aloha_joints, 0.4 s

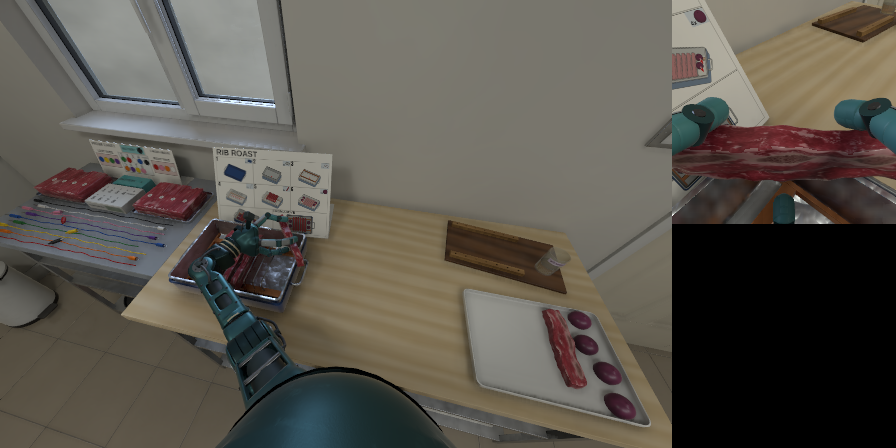R joints -43 36 55 -93 -73 -147, 598 152 121, 41 -86 -30, -85 -24 -47, 93, tips 0 -52 152, 42 24 152, -56 32 154. Torso joints 604. Base. Head 0 47. Camera 109 0 699, 68 0 -73, 0 -100 0
[-0.742, 0.636, 0.968, -1.630, -1.274, -2.569, 0.63, 0.000, -0.052, 0.152, 0.042, 0.024, 0.152, -0.056, 0.032, 0.154, 0.604, 0.000, 0.000, 0.000, -0.001, 0.821]

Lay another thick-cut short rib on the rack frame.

[-0.679, 0.620, 1.296, -1.221, -1.310, -2.782, 0.72, 0.000, -0.056, 0.153, 0.049, 0.028, 0.152, -0.062, 0.036, 0.152, 0.604, 0.000, 0.000, 0.000, -0.001, 0.822]
